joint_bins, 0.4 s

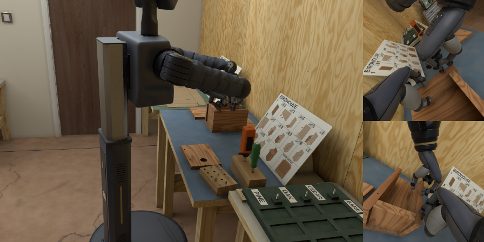R joints 72 0 -99 98 28 -108 121, 478 69 140, 21 -1 -98, 89 -40 20, 0, tips 21 44 80, 17 48 124, 6 44 74, -10 40 66, -23 38 59. L joints 74 28 -84 70 114 -68 -73, 558 71 142, 2 -3 -100, 25 97 -3, 28, tips 15 -24 125, 23 -65 125, 6 -68 125, -10 -40 66, -22 -39 59. Torso joints 748. Base. Camera -448 -1228 723, 44 81 -39, 89 -45 6

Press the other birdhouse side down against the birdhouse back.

130 128 126 127 130 130 130 0 128 128 128 128 128 128 128 128 128 128 128 128 128 128 128 125 126 128 124 127 129 125 104 128 128 128 128 126 128 128 127 128 128 128 128 128 128 128 127 128 128 128
